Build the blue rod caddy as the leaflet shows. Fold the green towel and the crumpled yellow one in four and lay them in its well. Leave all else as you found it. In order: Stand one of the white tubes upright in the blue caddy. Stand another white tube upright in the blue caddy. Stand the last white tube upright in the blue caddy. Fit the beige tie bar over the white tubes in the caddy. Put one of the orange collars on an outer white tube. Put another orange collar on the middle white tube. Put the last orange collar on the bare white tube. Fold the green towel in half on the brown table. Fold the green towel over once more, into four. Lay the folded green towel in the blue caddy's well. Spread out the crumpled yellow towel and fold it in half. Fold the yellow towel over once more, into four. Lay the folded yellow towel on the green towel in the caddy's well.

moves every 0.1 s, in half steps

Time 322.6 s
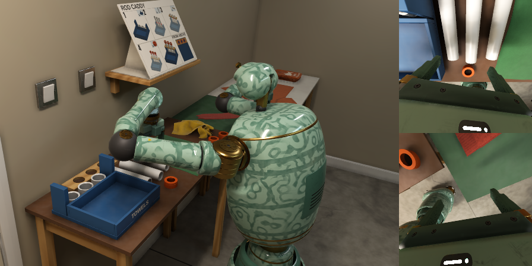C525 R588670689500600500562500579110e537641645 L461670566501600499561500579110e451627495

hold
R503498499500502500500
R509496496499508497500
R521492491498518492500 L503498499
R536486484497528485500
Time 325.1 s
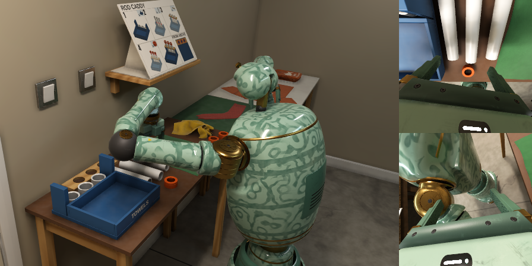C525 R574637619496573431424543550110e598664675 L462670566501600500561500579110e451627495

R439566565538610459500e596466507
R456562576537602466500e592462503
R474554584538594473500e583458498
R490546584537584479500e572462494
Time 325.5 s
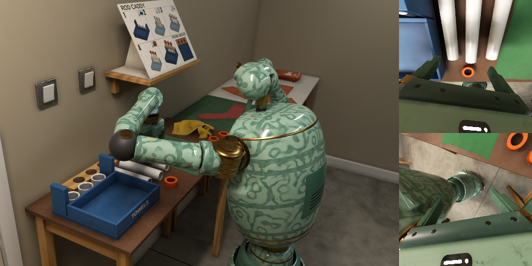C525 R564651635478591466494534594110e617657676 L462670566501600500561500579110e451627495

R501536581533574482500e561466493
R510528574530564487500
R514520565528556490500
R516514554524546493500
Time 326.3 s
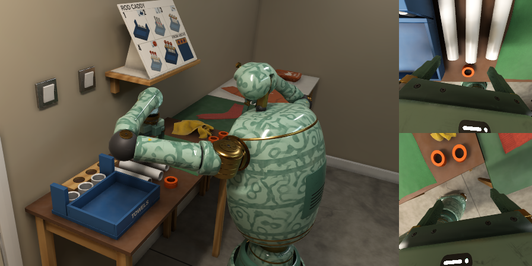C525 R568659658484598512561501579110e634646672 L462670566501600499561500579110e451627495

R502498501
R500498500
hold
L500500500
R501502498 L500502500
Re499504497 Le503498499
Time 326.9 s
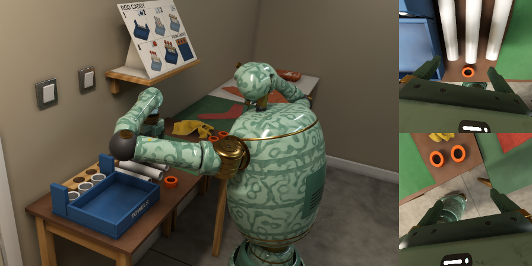C525 R568660658484598512561500579110e634646672 L461670566501600499561500579110e451627495

R500500500e501500494 Le506492497
Re506494489 Le506488497
Re509494487 Le508488498
Re509494487 Le509486496
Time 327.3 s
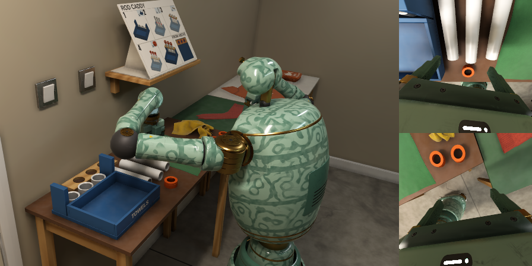C525 R568660658484598512561500579110e635645670 L462670566501600499561500579110e452625495

Re509492487 Le509486496
R501498498e508494489 L501498498e506488497
Re505494491 Le506490497
R501498498
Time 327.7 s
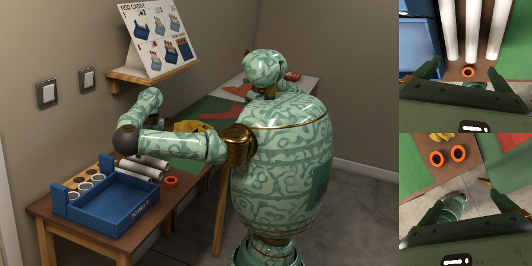C525 R568659658484598512561500579110e637644668 L462670566501600499561500579110e454622494

hold
hold
hold
hold
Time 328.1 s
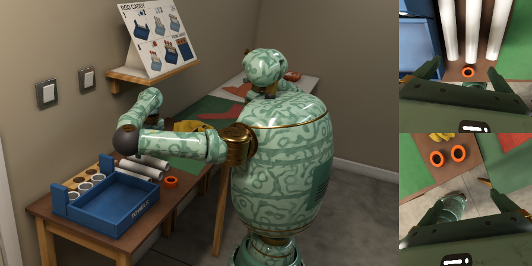C525 R568659658484598512561500579110e637643668 L462670566501600499561500579110e454622494

hold
B500497502
B500489510
B500476521
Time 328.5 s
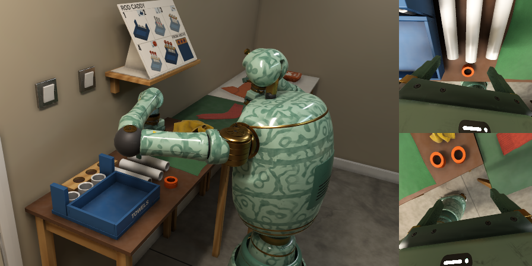C525 R567659660484598512559500580110e636643670 L463670565501600500560500580110e456622494

B500464532
B501456539
B501453542
L498500499 B501452542
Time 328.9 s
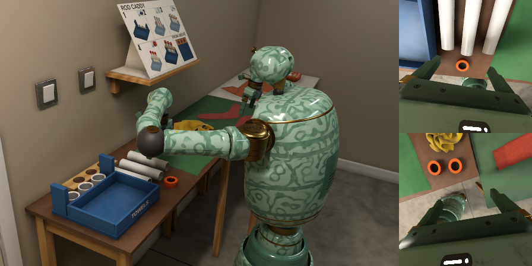C525 R564659673482598510550500587110e632643689 L471670566501600500550500587110e471622494

B500456538
B500465531
B500477521
B500490510
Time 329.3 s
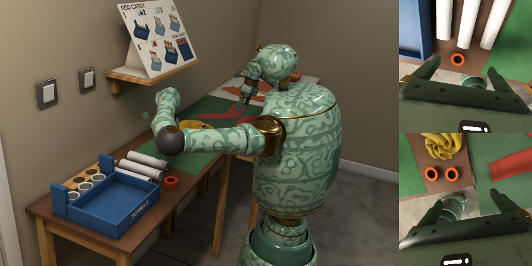C525 R561660681481598508542500591110e626643705 L477670568501600500542500591110e485622496

hold
hold
hold
hold
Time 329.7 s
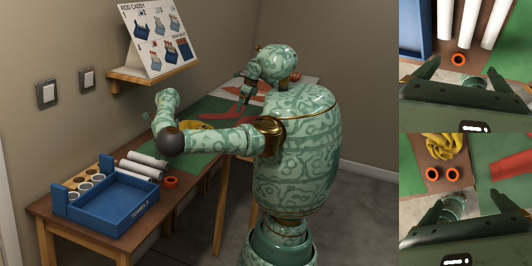C525 R561659681481598508542500591110e626643705 L477670567501600500542500591110e486622496

hold
hold
L498504508503500506476
L497508519507500516460
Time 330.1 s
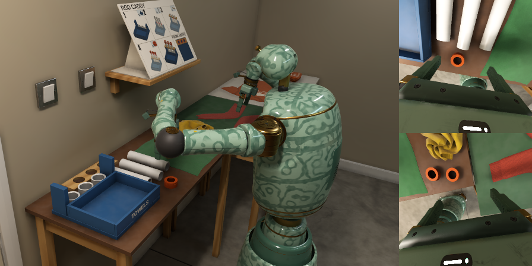C525 R561659681481598508542500591110e626643705 L477671569497600501542500591093e485622496

L493516533512500527460
L489522544516500536477
L487524552520500543500
L487522557522500547500
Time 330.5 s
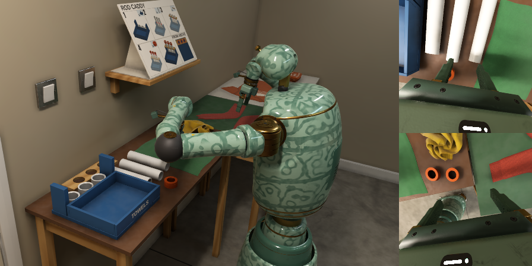C525 R561659681481598508542500591110e626643705 L474676578470594513542501591055e485627498

L488522555523500545500
L488520551521500541500
L493514537515500531500
L496506523511500522500
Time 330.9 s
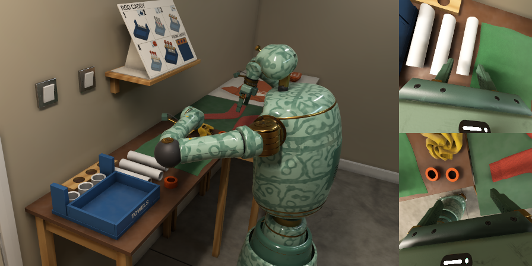C525 R561659681481598508542500591110e626643705 L472679588447581525542500591055e484635504

L499502511
L501502503
hold
hold
hold
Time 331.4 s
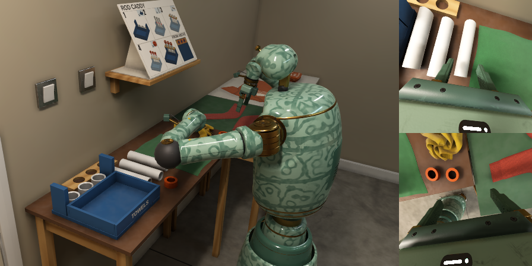C525 R561659681481598508542500591110e626643705 L472680589444579526542500591055e484637505

L491506504
L479514509500500500497
L465528513
L456538517
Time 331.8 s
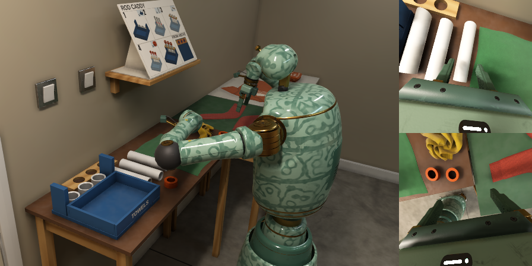C525 R561659681481598508542500591110e626643705 L468683591445579526542500591052e484639505

L461544517
L473548512
L483546506502502501500
L492542502
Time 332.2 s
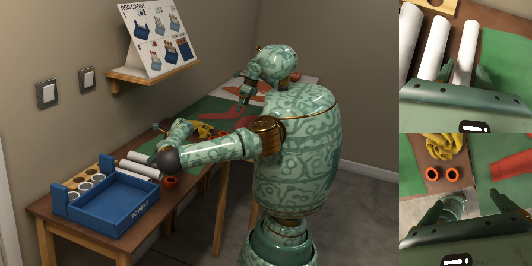C525 R561659681481598508542500591110e626643705 L461693594445579526542500591052e485645507

L498532499
L502520501
L502508501
hold
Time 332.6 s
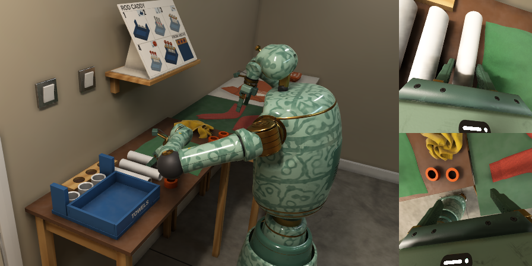C525 R561659681481598508542500591110e626643705 L461699594445579527543500590052e486648507

hold
L500500500500500500460
L500500500500500500460
L501498498500500500460
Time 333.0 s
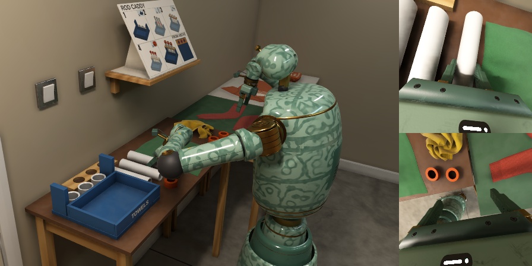C525 R561659681481598508542500591110e626643705 L461699594445579527543500590041e486648507

hold
hold
hold
L500490500
L500476500
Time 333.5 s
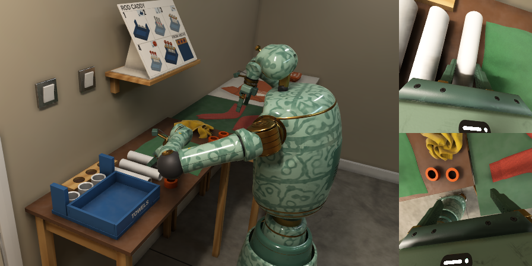C525 R561659681481598508542500591110e626643705 L460698594445579527543500590041e486647507

L498452495493504501500
L495424488486512501500
L493408480476524503500
L489402471465532501500
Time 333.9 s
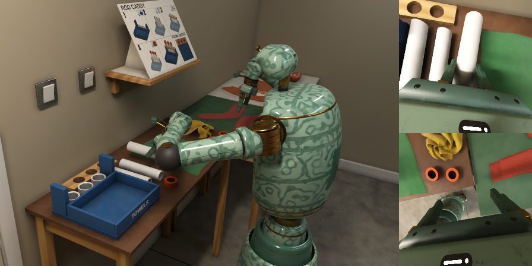C525 R561659681481598508542500591110e626643705 L459684591446581524551509585041e484638506

L484402459458538502500
L481410451455540503500
L480428441455540503500
L478446428454540504500
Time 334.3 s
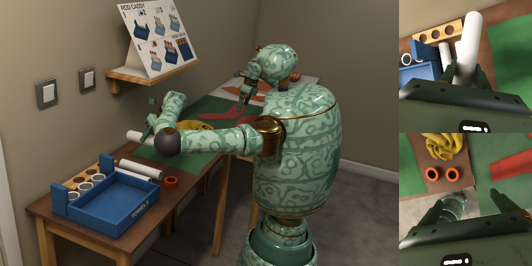C525 R561659681481598508542500591110e626643705 L456665581451586512573533560041e484625502

L477460417454542504500
L476466411453542502500
L476470411453540502500
L474470410452542504500
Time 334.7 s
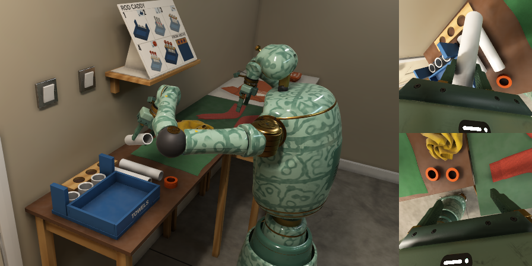C525 R561659681481598508542500591110e626643705 L450658563451587498585549520041e487620493

L475470409452542504500
L475470409452542504500
L471472411454540504500
L467474411455540503500
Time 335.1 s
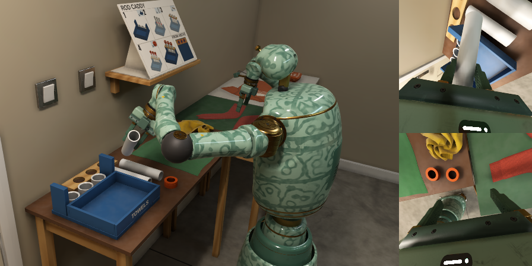C525 R561659681481598508542500591110e626643705 L444652544446583485583550475041e491620483

L457480412455540503500
L444488415455540503500
L433496418457538504500
L429498418457538504500
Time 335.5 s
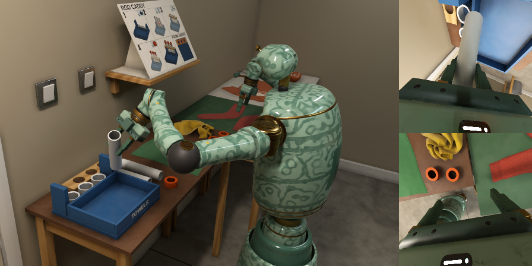C525 R561659681481598508542500591110e626643705 L433649525439576476569536438041e497623474

L426500418457540504500
L426500423459540505500
L423504442463536505500
L417512468466530504500e492504510
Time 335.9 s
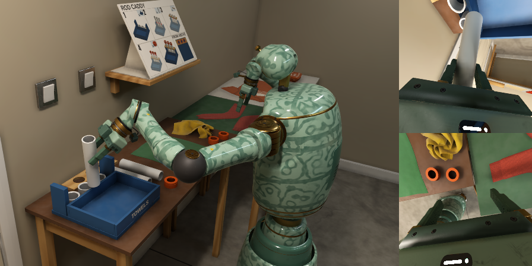C525 R561659681481598508542500591110e626643705 L416650509431567473547514413041e500626470

L420520497473524503500
L428526520483518502500
L448528524490512501500
L469524519495506502500
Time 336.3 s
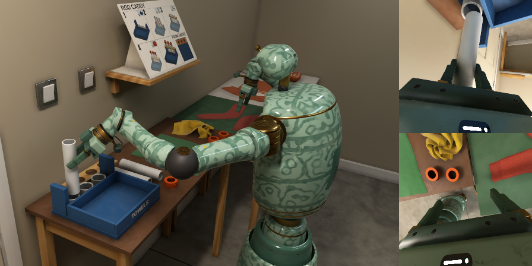C525 R561659681481598508542500591110e626643705 L401656511427563473535500406041e495628477

L487516511
hold
hold
hold
hold
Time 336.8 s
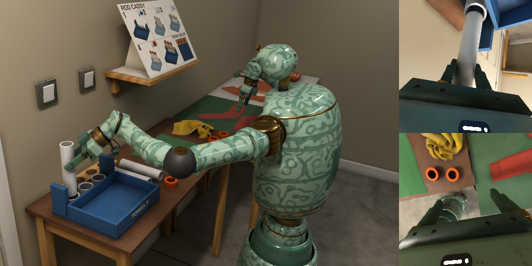C525 R561659681481598508542500591110e626643705 L399658512426562473534500406041e494629479

L500498500
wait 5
L502496501
hold
hold
hold
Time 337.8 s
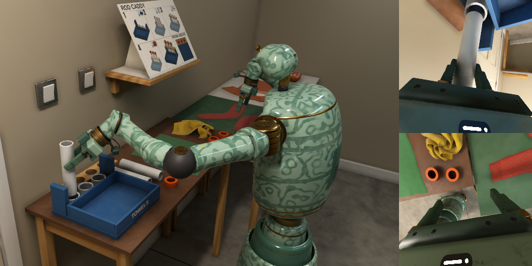C525 R561659681481598508542500591110e626643705 L399658512426562474534500406041e494629479

L503502499
L503508499
L504514500
L504518502498502499500
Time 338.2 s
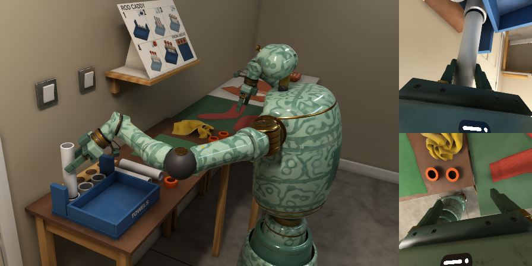C525 R561659681481598508542500591110e626643705 L399660512426562474534500406041e494630478

L502522501
L502524501
L500538500500500500500
L498544499
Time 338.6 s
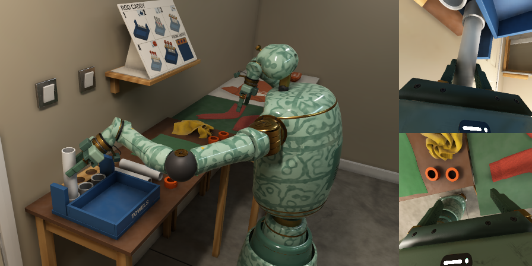C525 R561659681481598508542500591110e626643705 L400665512426561473533499406041e494631478

L498544499
L500540500
L500534500
L500528500
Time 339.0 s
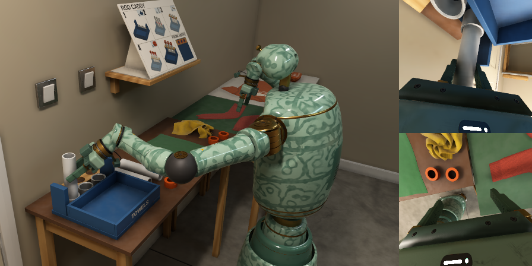C525 R561659681481598508542500591110e626643705 L400669512425560473533500406041e494633478

hold
hold
hold
L498534499
L498540499
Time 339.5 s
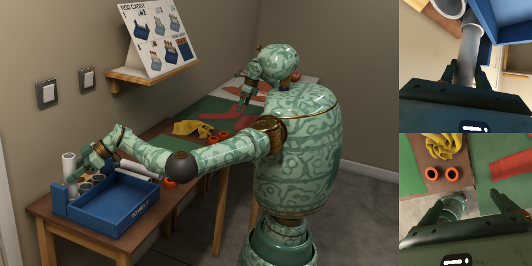C525 R561659681481598508542500591110e626643705 L400670512424560473533500406041e494633478

L500540500
hold
hold
L500530500
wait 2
L500516500
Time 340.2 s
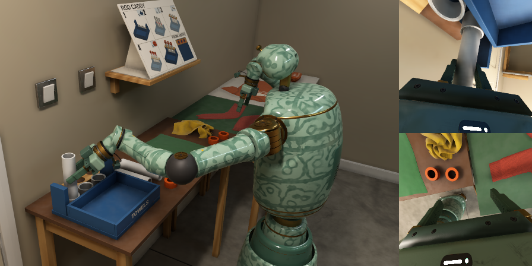C525 R561659681481598508542500591110e626643705 L400671512424559473533500406041e494634478

L501504498501500494512
L501500498
hold
hold
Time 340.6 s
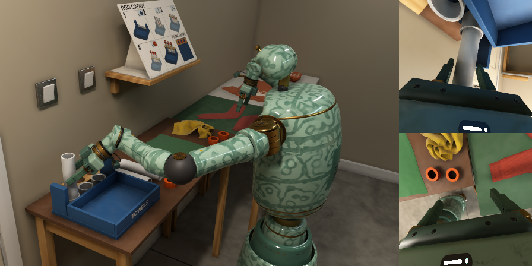C525 R561659681481598509542500591110e626643705 L400671512425561473533499406053e494634478

hold
hold
L500500500
hold
L510498503
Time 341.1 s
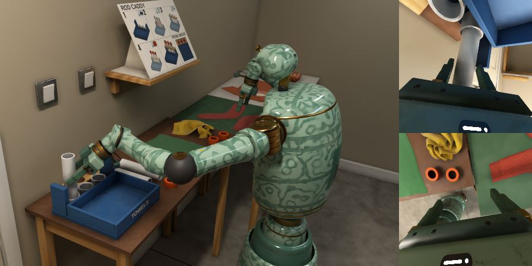C525 R561659681481598508542500591110e626643705 L400671512426562473533499406053e494633478

L523496508
L538492514503498499500
L550490521511494501500
L547492523521486503500
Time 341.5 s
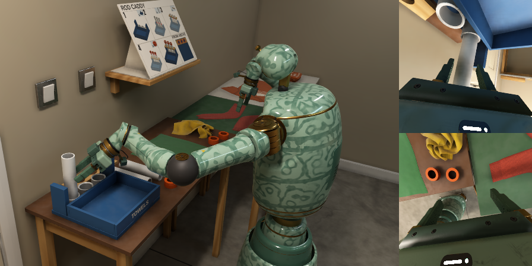C525 R561659681481598508542500591110e626643705 L407669515426562474535503406053e496633476

L530498521535476503500
L513504518544470503500e495494504
L501506519549466506500
L497504519551464507500
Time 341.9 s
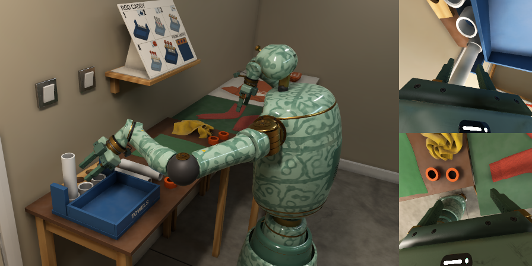C525 R561659681481598508542500591110e626643705 L411669520429567478553531421053e496632476

L497504519553466507500
L498506517552466506500
L499506518552466506500
L504506523553466504500
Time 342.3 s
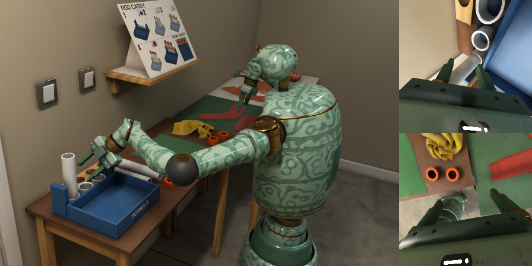C525 R561659681481598508542500591110e626643705 L410671524430570487568559456053e496634476

L513506526552466501500
L523508529553466499500
L532508533552468497500
L537510536553468495500
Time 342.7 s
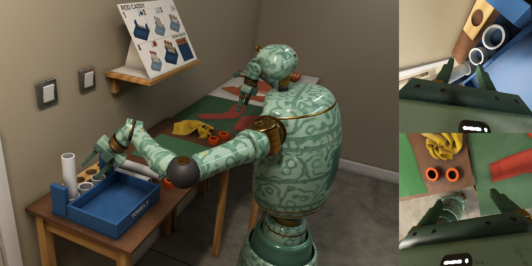C525 R561659681481598508542500591110e626643705 L414672530432574498574568500053e497635475

L539508537554468493500
L541508538554468493500
L546508541551470494500
L556510544546470491500
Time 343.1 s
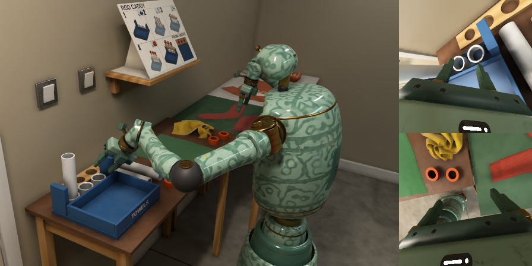C525 R561659681481598508542500591110e626643705 L424674539435575511571556543053e499637472

L568510551541470488500
L578510557535472487500
L588512560533474486500e494506511
L592512562532474483500e490506515
